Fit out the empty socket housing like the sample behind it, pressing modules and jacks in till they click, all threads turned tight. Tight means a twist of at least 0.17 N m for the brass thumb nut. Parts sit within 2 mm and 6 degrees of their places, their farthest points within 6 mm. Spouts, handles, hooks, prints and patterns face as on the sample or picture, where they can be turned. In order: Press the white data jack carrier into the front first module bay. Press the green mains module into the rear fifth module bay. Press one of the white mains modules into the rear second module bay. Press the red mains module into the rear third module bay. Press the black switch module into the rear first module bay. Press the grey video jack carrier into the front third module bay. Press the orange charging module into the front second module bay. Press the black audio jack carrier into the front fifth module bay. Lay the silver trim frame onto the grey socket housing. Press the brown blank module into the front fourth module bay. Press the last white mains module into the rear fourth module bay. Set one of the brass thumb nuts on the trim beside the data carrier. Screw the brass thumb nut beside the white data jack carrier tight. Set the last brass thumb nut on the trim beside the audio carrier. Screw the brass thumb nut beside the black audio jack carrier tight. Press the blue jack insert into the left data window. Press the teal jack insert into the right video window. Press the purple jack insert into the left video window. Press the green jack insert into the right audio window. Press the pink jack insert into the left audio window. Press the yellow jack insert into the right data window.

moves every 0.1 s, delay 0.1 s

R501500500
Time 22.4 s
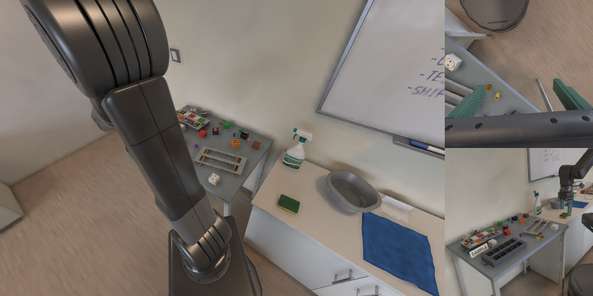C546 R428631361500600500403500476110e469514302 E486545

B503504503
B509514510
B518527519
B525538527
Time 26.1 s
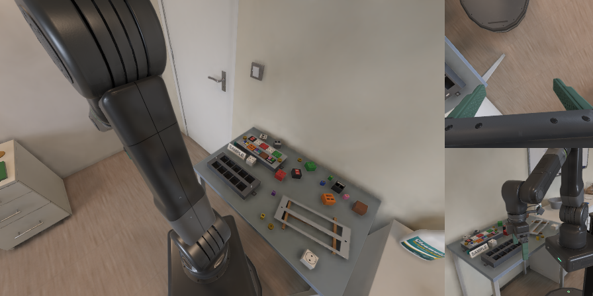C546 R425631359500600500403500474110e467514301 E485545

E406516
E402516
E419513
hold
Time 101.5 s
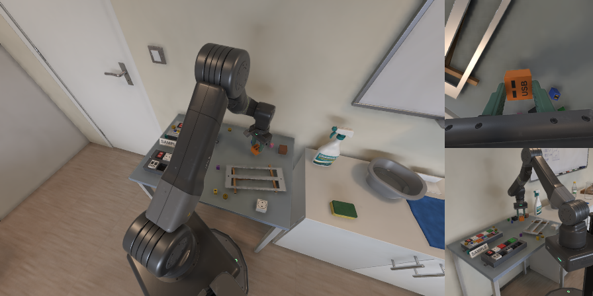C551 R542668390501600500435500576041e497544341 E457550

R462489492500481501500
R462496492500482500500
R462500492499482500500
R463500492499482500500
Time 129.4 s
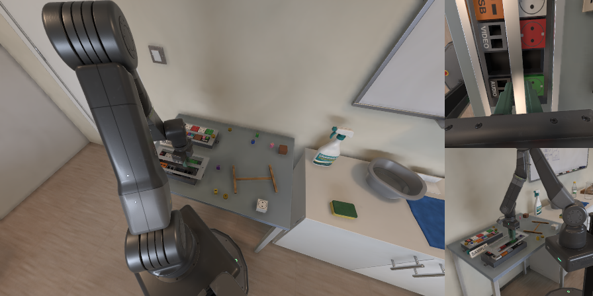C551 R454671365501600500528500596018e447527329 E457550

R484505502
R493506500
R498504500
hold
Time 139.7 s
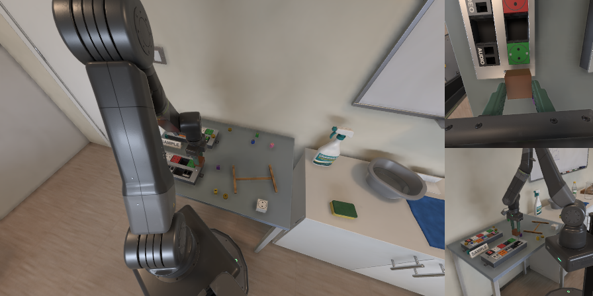C551 R469663365501600500528500596041e456523323 E457550

R456504487500501500500
R462508489
R473510492500501501500
R484509495500501501500
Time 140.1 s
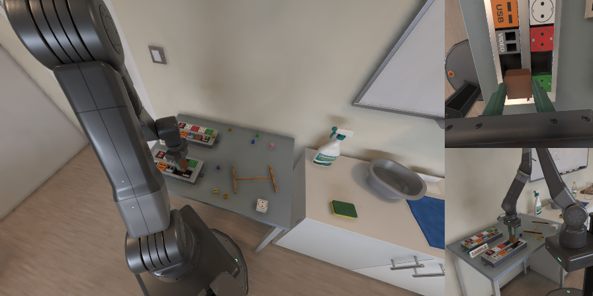C551 R450665360501600500530499596041e445523321 E457550

R493505498
hold
hold
hold
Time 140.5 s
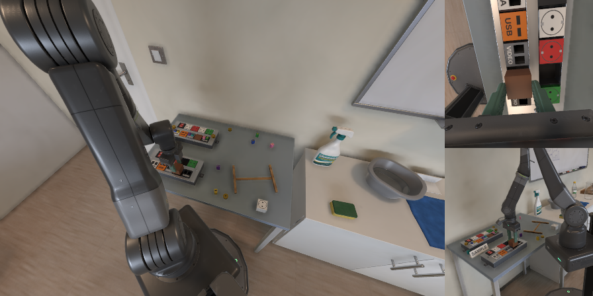C551 R446668359500600500530500595041e442524322 E457550

hold
R500504499
R499508499
R499510499
R500509499
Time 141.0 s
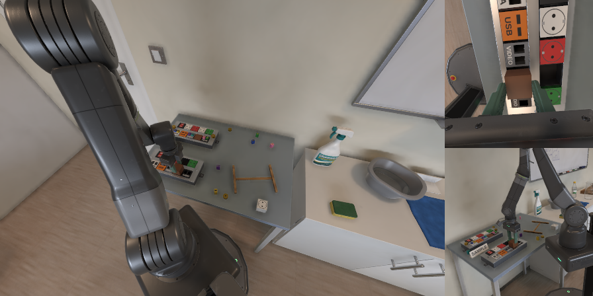C551 R446670358500600500530500595041e441526325 E457550

R501506499
hold
hold
hold
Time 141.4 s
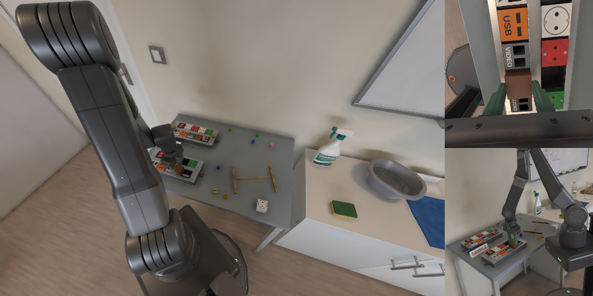C551 R446672358500600500530500595041e440527327 E457550

R500502499
R500506499
R500507499
R500507499
R500507499
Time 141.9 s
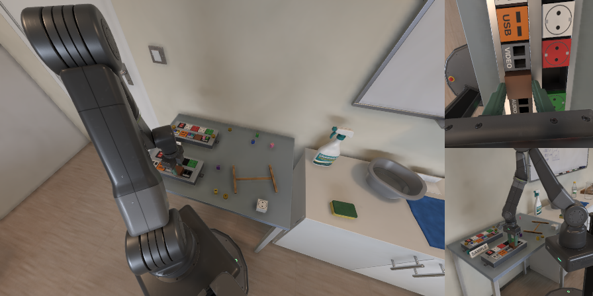C551 R446675358500600500530500595041e439529330 E457550

R500507499
hold
R500501499
hold
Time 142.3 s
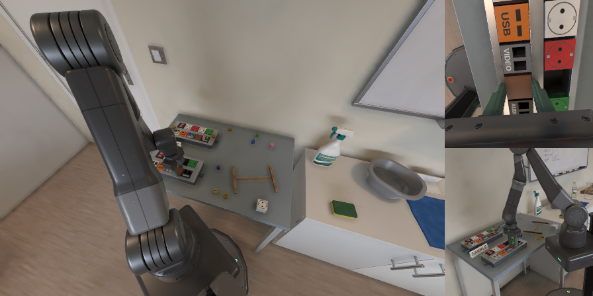C551 R446677358500600500530500595041e438530331 E457550

hold
hold
hold
R500499499
hold
hold
hold
R500500499500500500511
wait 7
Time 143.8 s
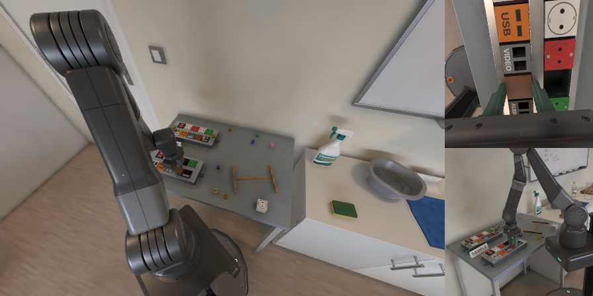C551 R446677358500600500530500595047e438530331 E457550

hold
hold
R500495499
R500492499500500500470
hold
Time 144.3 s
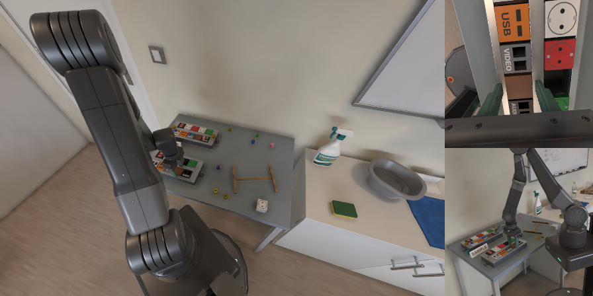C551 R446677358500600500530500595052e439530331 E457550

hold
R501500500
hold
hold
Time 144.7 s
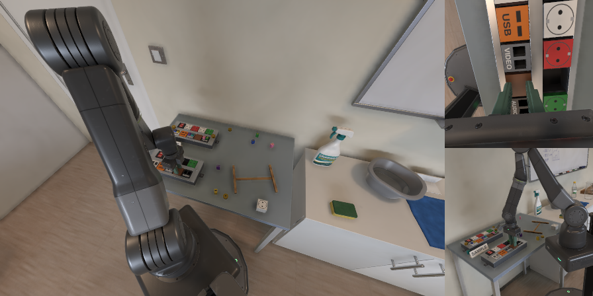C551 R446676358500600500530500595022e439529330 E457550

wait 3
R500502499
R500505499
R500506499
R500507499
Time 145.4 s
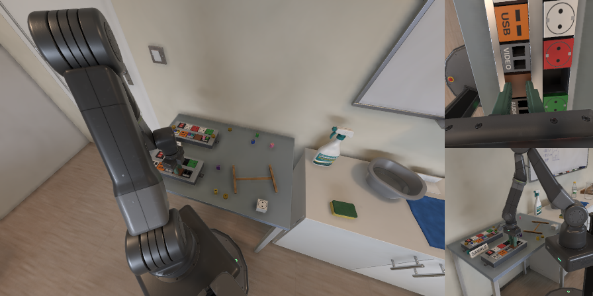C551 R446677359500600500530500595022e439530331 E457550

R500509499
R500511499
R500512499
hold
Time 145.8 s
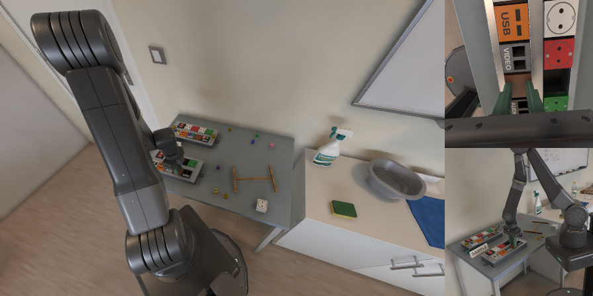C550 R446677359500600500530500595022e438530332 E457550

hold
R500504499
R500498499500500500530
R500497499
R500497499
hold
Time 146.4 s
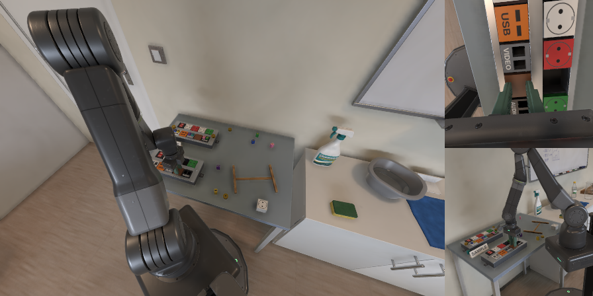C551 R446676358500600500530500595022e439529330 E457550

R500499499
hold
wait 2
R500502499
R500504499
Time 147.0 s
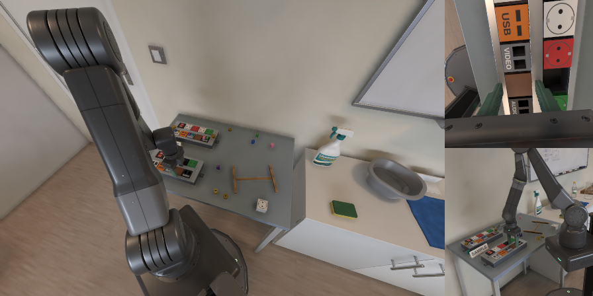C551 R446676358500600500530500595052e439530331 E457550

R500504499
hold
hold
hold
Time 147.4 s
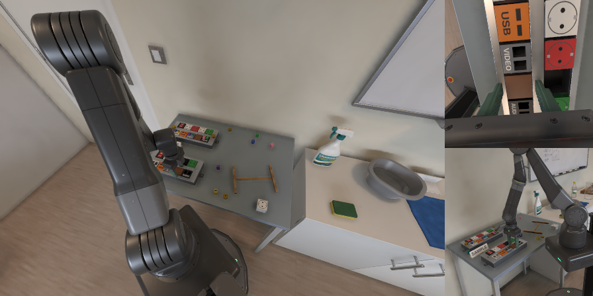C551 R446677358500600500530500595052e438530332 E457550

R500499499500500500478
hold
hold
hold
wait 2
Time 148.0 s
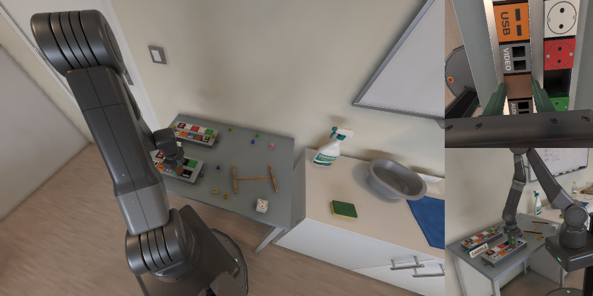C551 R446677358500600500530500595041e438530331 E457550

hold
hold
R500498499
hold
R500497499
hold
hold
R500498499500500500511
R500499499
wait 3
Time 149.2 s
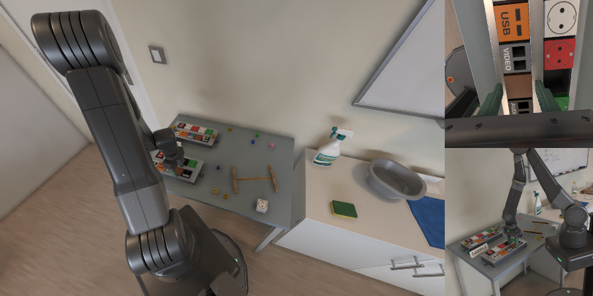C551 R446677358500600500530500595052e439530332 E457550

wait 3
R501494498500499500500
R503488497500497500500
R511487494500492500500
R519489491500487500500
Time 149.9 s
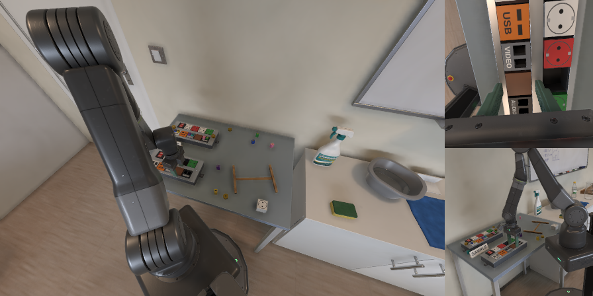C551 R446675358500600500528500596052e440528329 E457550

R529494487500483500500
R537498484500482500504
R541500482500482500500
R542499481500481500500
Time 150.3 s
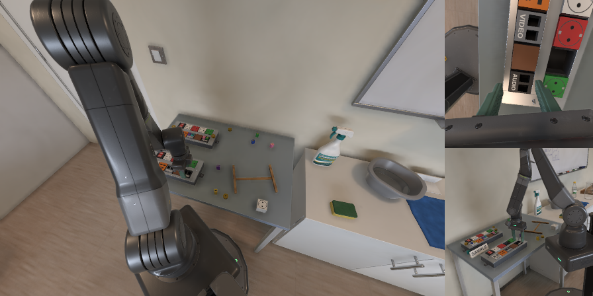C551 R458672353500600500505500600052e448525327 E457550

R543499481500481499500
R543500481500481499500
R542500482500481499500
R542499481500482499500
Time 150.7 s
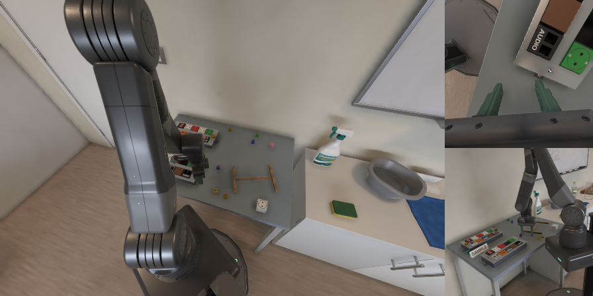C551 R477672345500600500477500597052e461524326 E457550

R542499481500482500500
R543500481500481500500
R543500482500481499500
R542500482500481499500
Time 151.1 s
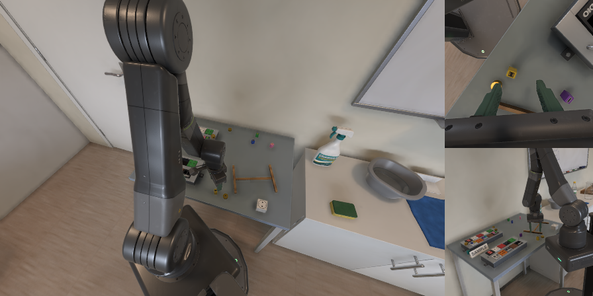C551 R495672337499600500452499587056e475524324 E457550

R542500481500481499500
R543500481500482499500
R543499482500482499500
R542499482499481499500
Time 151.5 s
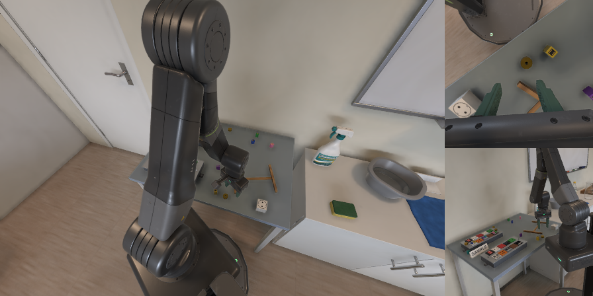C551 R514672330499600501429499571056e489525319 E457550

R542500482499481499500
R542501482500481499500
R538504484500481499500
R532507486499482500500
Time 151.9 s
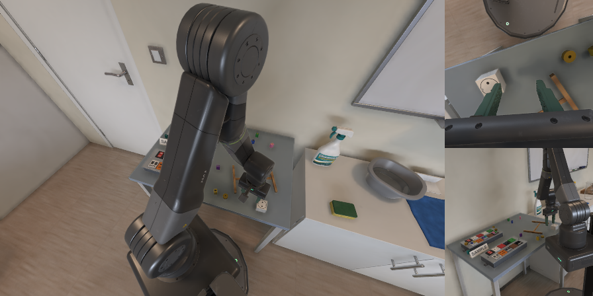C551 R532672322500600501412499548056e501526313 E457550

R523509491499486500500
R514508494500490499500
R505505497500494499500
hold
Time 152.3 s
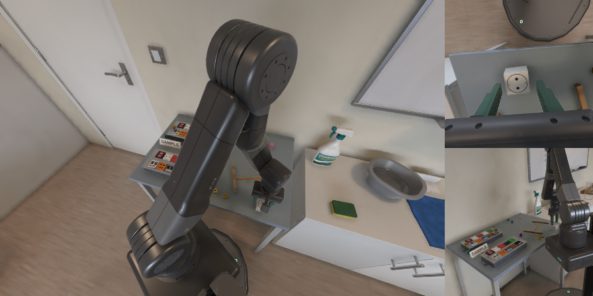C551 R543676317499600500404499527056e511531312 E457550

hold
hold
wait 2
R499499501
hold
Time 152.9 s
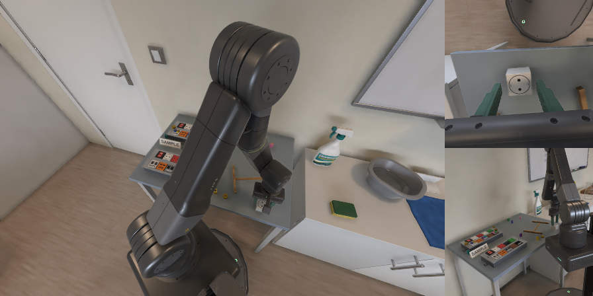C551 R543676317500600500404500526056e511531312 E457550

R498500501
hold
hold
R499502500
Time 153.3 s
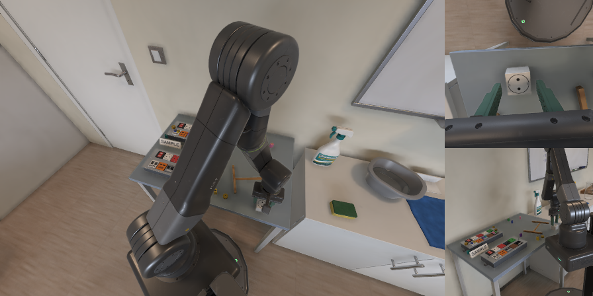C551 R543676317500600500404500526056e511531312 E457550

R499506500
R499507500
R499506500
hold
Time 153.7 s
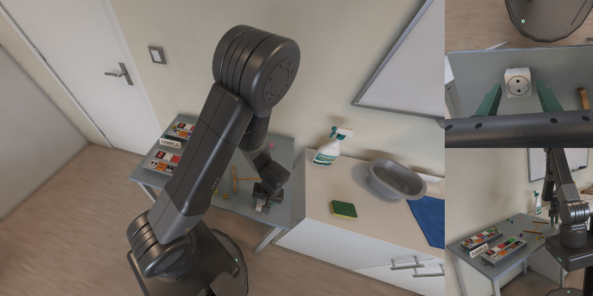C551 R543678318500600500404500526056e512532314 E457550

hold
hold
R499500499500500500474
hold
R499500500
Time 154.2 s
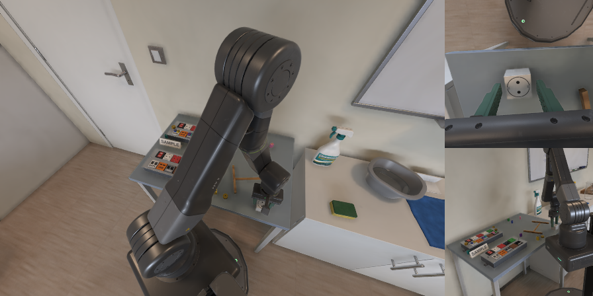C551 R543679317500600500404500526056e513533314 E457550

hold
hold
hold
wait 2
R494494503500496500500
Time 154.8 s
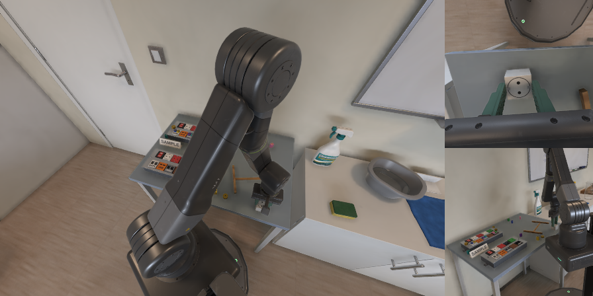C551 R543679317500600500404500526041e513533314 E457550

R489486506500491500500
R479475512500487499500
R470467517500484500500
R462469522500482500500
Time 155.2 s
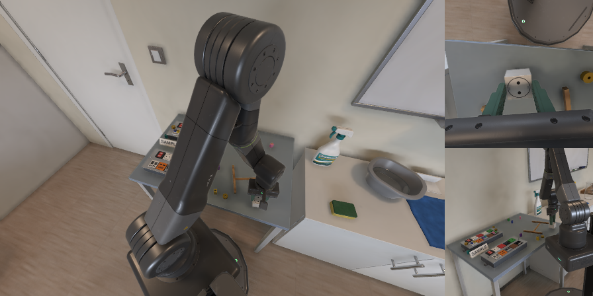C551 R535670322500600500400500508041e501525312 E457550

R458476524500481500500
R457487526500481501500
R457495526501482501500
R457499526501482501500
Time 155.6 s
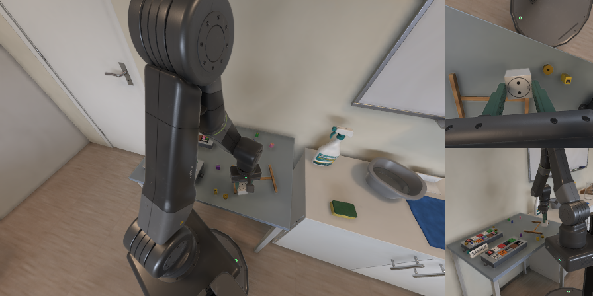C551 R517663333500600500402500480041e485520312 E457550

R456500525500482500500
R456500525500482500500
R456500526500482501500
R457500526501481501500
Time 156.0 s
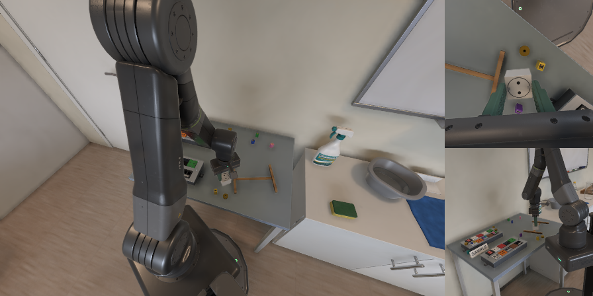C551 R501663343501600500409500458041e476520315 E457550

R457500526501481501500
R456500526500482501500
R456500526500482500500
R457500526500482500500
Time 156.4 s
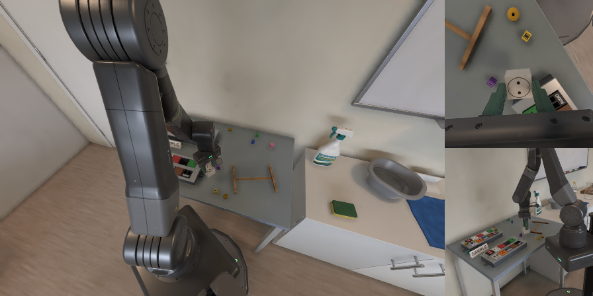C551 R482663354500600500425500434041e465520319 E457550

R457500526500482501500
R457501526500482501500
R457501525501482501500
R461505522501482501500
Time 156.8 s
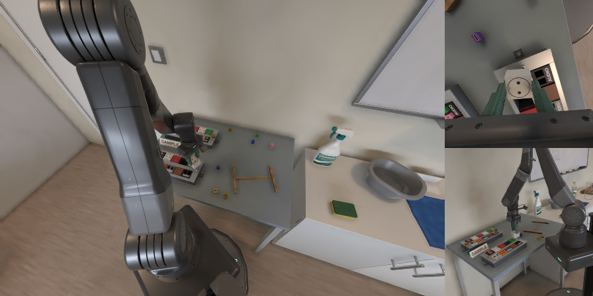C551 R464663365500600499445500416041e454523323 E457550

R467509519500482500500
R477510513500485500500
R486508508501490501500
R494504503501495501500
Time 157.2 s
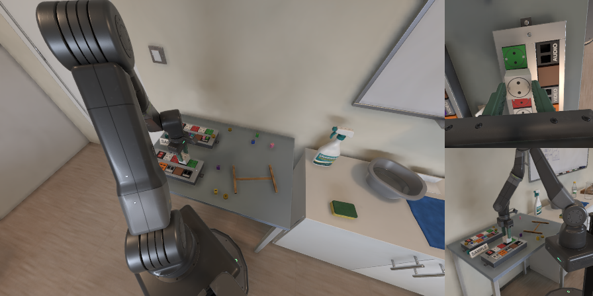C551 R451667373500600500467500406041e446527328 E457550

hold
hold
R501500499
hold
R500502499
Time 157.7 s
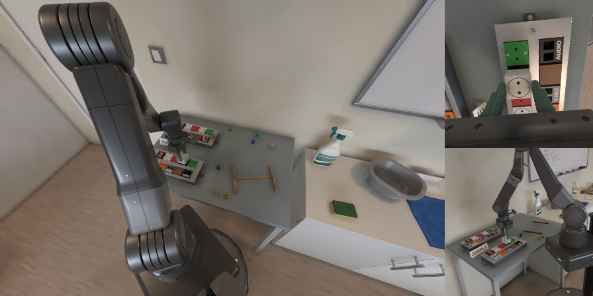C551 R450668374500600500470500405041e445528330 E457550

R501506498
R501509498
R501509499
R500507499
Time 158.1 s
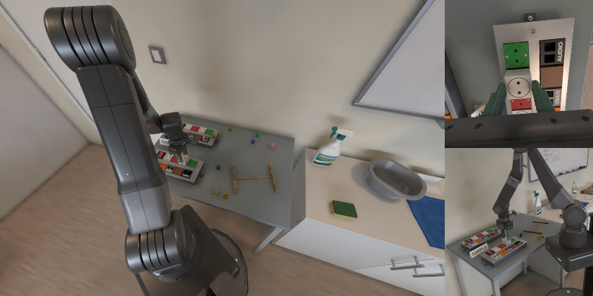C551 R451670373500600500470500405041e445529332 E457550

hold
hold
hold
hold
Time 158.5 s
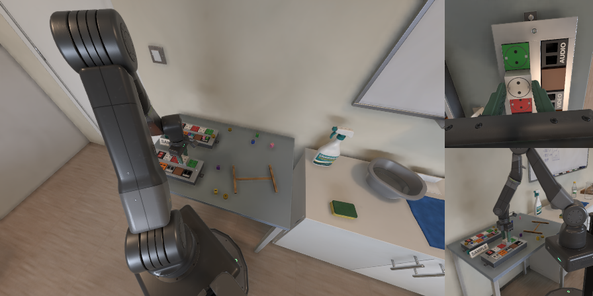C551 R451672373500600500470500405041e445530333 E457550

hold
R501499499
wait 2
R501503498
R501508498
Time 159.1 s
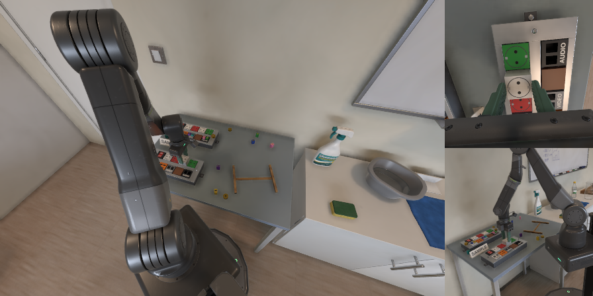C551 R451672373499600500469500405041e445530333 E457550

R501511499
R501511499499500499500
R501510498
R501509498
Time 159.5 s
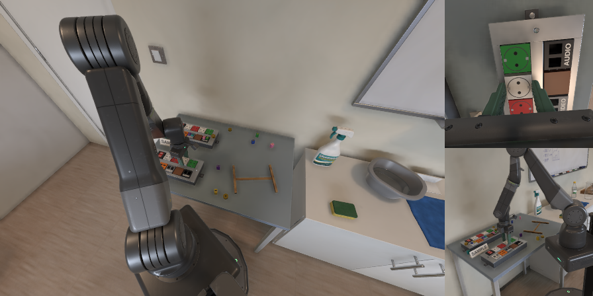C551 R451677373500600500470500405041e444534337 E457550

R501509498
R501511498
R501512498
hold
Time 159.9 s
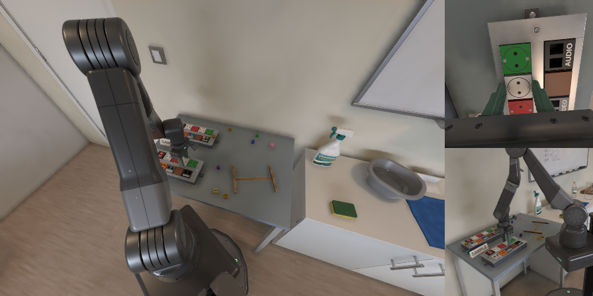C550 R451678374500600500470500405041e443534339 E457550

hold
R501505498
R501499498
R501498498
R501497498
hold
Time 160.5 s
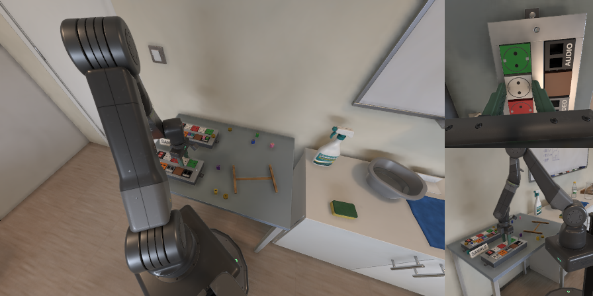C551 R451677373500600500470500405041e444534337 E457550

hold
R501498498500500500511
R501499498
hold
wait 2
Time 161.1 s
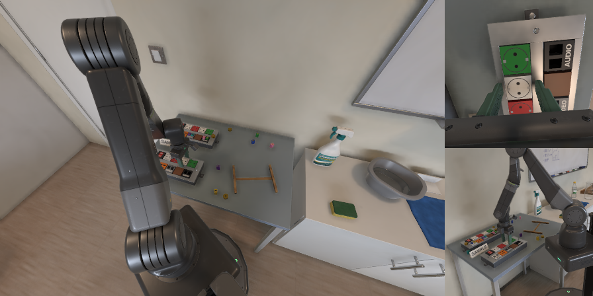C551 R451677373500600500470500405052e444534337 E457550

hold
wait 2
R501494500
R503488502500502500500
R508486508500506500500
